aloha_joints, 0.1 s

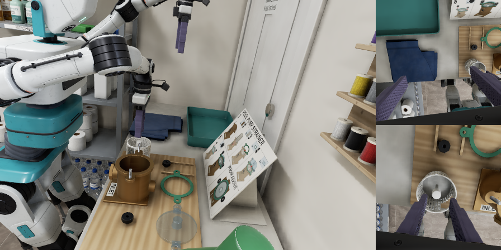R joints 113 9 -107 100 -68 74 -93, 379 17 159, -1 -1 -100, -3 -100 1, 45. L joints 139 21 -117 47 -51 116 -151, 500 240 472, -1 -1 -100, 9 -100 1, 128. Torso joints 351. Base. Camera 489 -868 602, 8 91 -40, 99 -3 14
[2.420, 0.366, -2.049, 0.825, -0.891, 2.017, -2.632, 1.00, 1.979, 0.152, -1.865, 1.748, -1.193, 1.298, -1.630, 0.35, 0.351, 0.000, 0.000, 0.000]

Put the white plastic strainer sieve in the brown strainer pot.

[2.426, 0.367, -2.050, 0.835, -0.896, 2.010, -2.624, 1.00, 1.972, 0.140, -1.874, 1.747, -1.211, 1.281, -1.611, 0.35, 0.351, 0.000, 0.000, 0.000]
